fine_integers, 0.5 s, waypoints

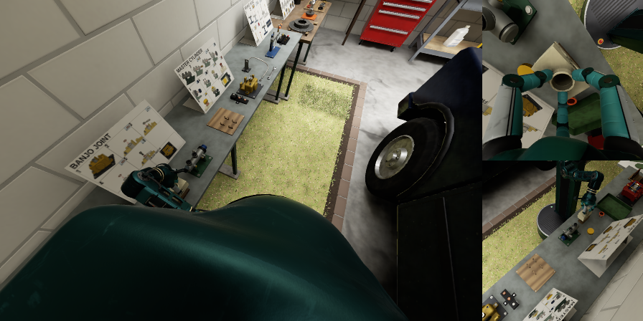R 180 405 120, 1 2 -100, -96 -29 -2, 36, tips 0 -27 152, 22 13 151, -23 13 152. Base. Camera 89 29 801, 44 21 -87, 43 -90 0
18034,40491,11975,-25023,18569,65,3583,0,-2684,15160,2234,1290,15142,-2253,1301,15172,0,0,0

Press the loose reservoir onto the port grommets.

25361,39851,22051,-24062,17850,636,2129,0,-1254,14605,514,236,14310,-425,242,14243,-7,0,-1
